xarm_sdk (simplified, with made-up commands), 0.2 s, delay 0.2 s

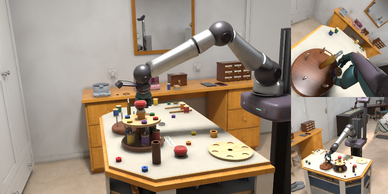R 658 -69 75, -3 1 -100, -11 -99 -1, 39, tips 15 20 124, 24 73 125, 6 74 125, -10 41 62, -22 39 56. Base. Camera 854 1082 432, -18 -96 -23, -98 20 -5
arm.set_servo_cartesian([657.5, -69.1, 74.9, -179.4, 1.9, -6.4])
arm.set_gripper_position(347)
arm.move_thumb(15.2, 19.6, 124.0)
arm.move_index(23.8, 73.5, 125.0)
arm.move_middle(6.4, 74.0, 125.5)
arm.move_ring(-9.9, 41.3, 62.4)
arm.move_little(-21.6, 39.0, 56.0)
base.move(0.0, 0.0, 0.0)

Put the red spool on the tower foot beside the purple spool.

arm.set_servo_cartesian([602.1, -100.3, 99.0, -179.6, 1.4, 3.9])
arm.set_gripper_position(367)
arm.move_thumb(15.2, 18.6, 124.0)
arm.move_index(23.8, 75.5, 125.0)
arm.move_middle(6.4, 74.4, 125.5)
arm.move_ring(-9.9, 41.5, 65.1)
arm.move_little(-20.6, 39.0, 58.3)
base.move(-0.1, -0.1, 0.0)
